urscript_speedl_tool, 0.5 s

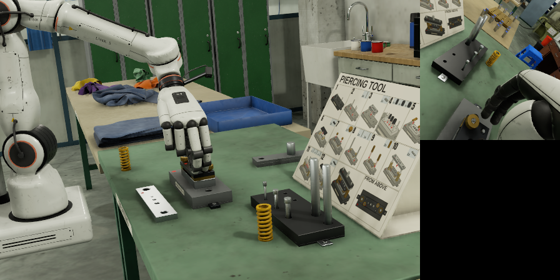R -67 378 1284, 1 100 0, 31 0 -95, 35, tips 22 37 177, 33 94 178, 9 95 178, -14 57 94, -30 56 84. Base. Camera 469, -2 24 97, 100 9 0

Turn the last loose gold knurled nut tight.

speedl(in_tool([0.081, 0.031, -0.001, 0.00, 0.00, 0.00]), a=5)
rq_move(187)
set_thumb([0.000, 0.000, 0.000])
set_index([0.000, 0.005, 0.002])
set_middle([0.000, 0.000, 0.000])
set_ring([0.000, 0.000, 0.000])
set_little([0.000, 0.000, 0.000])
set_base([0.000, 0.000, 0.000])
